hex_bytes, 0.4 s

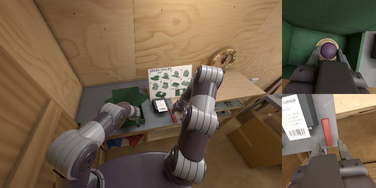R 285 729 461, -2 99 13, 99 0 17, 56. L -62 780 467, -10 88 46, 98 1 19, 54. Base. Camera 1725, 0 75 67, 100 0 0

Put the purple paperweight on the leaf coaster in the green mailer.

8008008008008008006777E07FB83D8008008007CD800800800
